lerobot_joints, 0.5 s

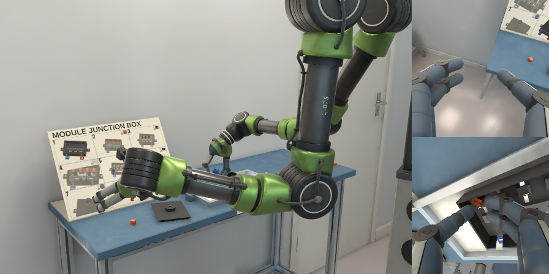R joints 13 22 64 54 -71 104, 646 -224 902, 9 24 -97, -59 -77 -25, 14, tips 0 -16 145, 12 14 146, -12 15 146. L joints 47 -4 111 66 -101 38, 500 403 1053, 82 -2 -58, -3 -100 0, 45, tips 0 32 146, 12 -31 147, -12 -31 147. Torso joints 756. Base. Camera -227 1016 1434, 58 -78 -24, -80 -59 0
{"right_j1.pos": 12.5, "right_j2.pos": 22.0, "right_j3.pos": 63.8, "right_j4.pos": 53.9, "right_j5.pos": -70.5, "right_j6.pos": 104.0, "right_grip.pos": 11, "right_thumb_x.pos": 0.0, "right_thumb_y.pos": -16.3, "right_thumb_z.pos": 145.3, "right_index_x.pos": 11.5, "right_index_y.pos": 14.4, "right_index_z.pos": 146.5, "right_middle_x.pos": -11.5, "right_middle_y.pos": 14.7, "right_middle_z.pos": 146.3, "left_j1.pos": 47.4, "left_j2.pos": -3.8, "left_j3.pos": 110.5, "left_j4.pos": 66.0, "left_j5.pos": -101.5, "left_j6.pos": 37.6, "left_grip.pos": 36, "left_thumb_x.pos": 0.0, "left_thumb_y.pos": 31.6, "left_thumb_z.pos": 145.7, "left_index_x.pos": 11.5, "left_index_y.pos": -30.8, "left_index_z.pos": 146.6, "left_middle_x.pos": -11.5, "left_middle_y.pos": -30.8, "left_middle_z.pos": 146.6, "t1.pos": 755.5, "forward.pos": 0.0, "left.pos": 0.0, "turn_left.pos": 0.0}

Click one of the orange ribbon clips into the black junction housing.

{"right_j1.pos": 11.3, "right_j2.pos": 23.3, "right_j3.pos": 63.5, "right_j4.pos": 50.2, "right_j5.pos": -79.9, "right_j6.pos": 88.0, "right_grip.pos": 11, "right_thumb_x.pos": 0.0, "right_thumb_y.pos": -16.3, "right_thumb_z.pos": 145.3, "right_index_x.pos": 11.5, "right_index_y.pos": 14.8, "right_index_z.pos": 146.6, "right_middle_x.pos": -11.5, "right_middle_y.pos": 15.0, "right_middle_z.pos": 146.4, "left_j1.pos": 47.4, "left_j2.pos": -3.8, "left_j3.pos": 110.5, "left_j4.pos": 66.0, "left_j5.pos": -101.5, "left_j6.pos": 37.6, "left_grip.pos": 36, "left_thumb_x.pos": 0.0, "left_thumb_y.pos": 31.6, "left_thumb_z.pos": 145.1, "left_index_x.pos": 11.5, "left_index_y.pos": -31.6, "left_index_z.pos": 146.5, "left_middle_x.pos": -11.5, "left_middle_y.pos": -31.6, "left_middle_z.pos": 146.5, "t1.pos": 755.5, "forward.pos": 0.0, "left.pos": 0.0, "turn_left.pos": 0.0}
